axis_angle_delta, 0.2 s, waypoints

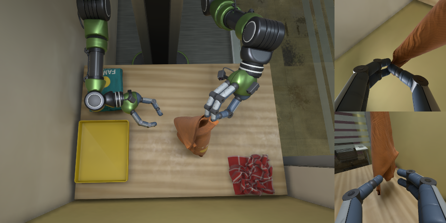R 503 -10 281, 52 83 -21, 85 -52 8, 31, tips 0 -25 145, 12 23 147, -12 23 146. L 553 152 549, 71 -69 -13, 38 54 -75, 0, tips 0 4 141, 12 -7 145, -12 -5 144. Base. Camera 662 23 1093, -22 2 -97, 2 100 1

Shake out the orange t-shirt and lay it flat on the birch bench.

right position: 0.0 0.0 0.0; rotation: -0.67 -0.72 -0.18 0.4; gripper: 3.0; thumb: 0.0 0.0 0.0; index: 0.0 0.0 0.0; middle: 0.0 0.0 0.0
left position: -0.2 0.1 0.1; rotation: 0.49 -0.60 -0.63 11.1; thumb: 0.0 -1.2 -0.6; index: 0.0 1.4 -0.7; middle: 0.0 1.0 -0.5
base: 0.0 0.0 0.0
